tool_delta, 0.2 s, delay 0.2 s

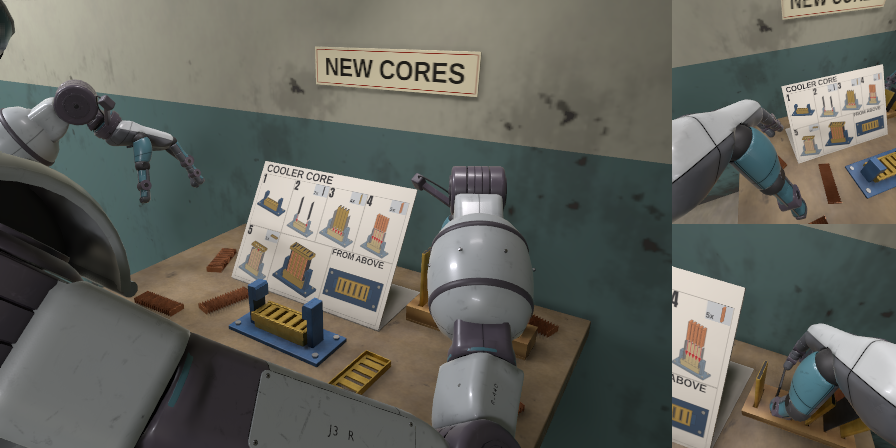R 218 473 946, -26 95 20, 60 -1 80, 35, tips 22 20 153, 22 96 154, 9 54 93. L -369 358 1109, 35 91 -24, -58 0 -82, 119, tips 21 14 152, 30 -130 154, 6 -130 154. Base. Camera 612, 0 38 93, 100 1 0

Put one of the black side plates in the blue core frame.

R502500497501500501490t500507500i500494500m500500499 L500500500t500500500i500500500m500500500 B500500500
